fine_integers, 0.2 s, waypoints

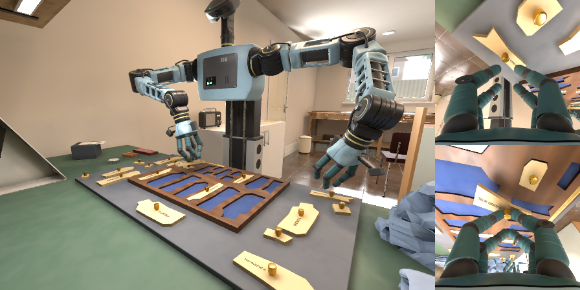R 360 70 90, -5 32 -95, -98 -18 -1, 7, tips 18 -12 130, 19 12 131, -19 7 129, -19 -5 129. L 245 499 68, -24 -40 -88, 85 -52 0, 20, tips 19 18 131, 19 -18 131, -19 -18 131, -19 19 131. Base. Camera 866 581 281, -77 -60 -20, -62 79 0
36044,7036,9042,-22357,18527,3621,714,1831,-1180,13016,1857,1154,13069,-1857,693,12886,-1857,-461,12874,24520,49853,6821,24747,13885,-6108,1984,1865,1820,13068,1857,-1783,13056,-1857,-1804,13053,-1857,1867,13072,0,0,0

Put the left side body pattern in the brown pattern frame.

30055,8489,8689,-25198,15257,4149,0,1830,-210,12641,1857,-423,12384,-1857,-274,12450,-1857,528,12361,24255,50250,6471,24572,14087,-6155,1989,1866,1824,13066,1857,-1845,13062,-1857,-1807,13048,-1857,1876,13068,-12,11,1
